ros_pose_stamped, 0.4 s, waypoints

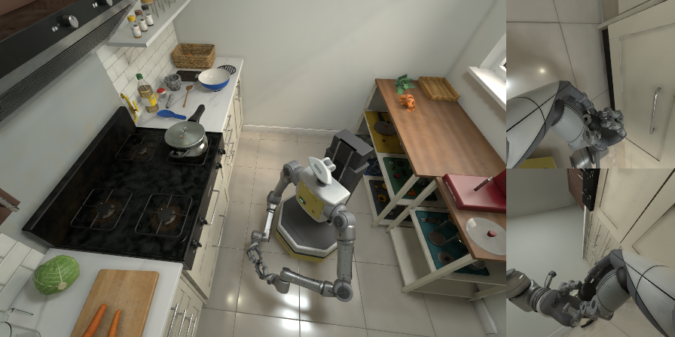R 560 46 298, 18 98 0, 79 -14 59, 34, tips 14 22 134, 25 72 135, 7 72 136, -11 43 72. L 563 60 297, -18 -98 0, -49 9 87, 30, tips 15 -26 134, 26 -71 135, 7 -73 135, -11 -46 60. Base. Camera 865 480 1935, -35 -54 -77, -83 56 -1
right_pose: {position: {x: 0.5600, y: 0.0461, z: 0.2981}, orientation: {x: -0.374, y: -0.599, z: -0.658, w: 0.262}}
right_gripper: {position: 0.0338}
right_thumb: {thumb_x: 0.0139, thumb_y: 0.0219, thumb_z: 0.1340}
right_index: {index_x: 0.0255, index_y: 0.0723, index_z: 0.1353}
right_middle: {middle_x: 0.0066, middle_y: 0.0716, middle_z: 0.1357}
right_ring: {ring_x: -0.0108, ring_y: 0.0435, ring_z: 0.0716}
left_pose: {position: {x: 0.5627, y: 0.0600, z: 0.2970}, orientation: {x: 0.663, y: -0.242, z: 0.122, w: 0.698}}
left_gripper: {position: 0.0295}
left_thumb: {thumb_x: 0.0145, thumb_y: -0.0260, thumb_z: 0.1339}
left_index: {index_x: 0.0257, index_y: -0.0708, index_z: 0.1353}
left_middle: {middle_x: 0.0068, middle_y: -0.0726, middle_z: 0.1352}
left_ring: {ring_x: -0.0111, ring_y: -0.0464, ring_z: 0.0601}
base: {forward: 0.0000, left: 0.0000, turn_left: 0.000}

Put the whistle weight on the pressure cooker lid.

right_pose: {position: {x: 0.5598, y: 0.0463, z: 0.2980}, orientation: {x: -0.374, y: -0.599, z: -0.658, w: 0.262}}
right_gripper: {position: 0.0167}
right_thumb: {thumb_x: 0.0148, thumb_y: 0.0307, thumb_z: 0.1330}
right_index: {index_x: 0.0247, index_y: 0.0687, index_z: 0.1346}
right_middle: {middle_x: 0.0069, middle_y: 0.0665, middle_z: 0.1344}
right_ring: {ring_x: -0.0108, ring_y: 0.0435, ring_z: 0.0686}
left_pose: {position: {x: 0.5630, y: 0.0603, z: 0.2979}, orientation: {x: 0.663, y: -0.242, z: 0.122, w: 0.698}}
left_gripper: {position: 0.0150}
left_thumb: {thumb_x: 0.0155, thumb_y: -0.0378, thumb_z: 0.1320}
left_index: {index_x: 0.0248, index_y: -0.0647, index_z: 0.1344}
left_middle: {middle_x: 0.0067, middle_y: -0.0671, middle_z: 0.1333}
left_ring: {ring_x: -0.0111, ring_y: -0.0459, ring_z: 0.0602}
base: {forward: 0.0001, left: -0.0001, turn_left: 0.000}
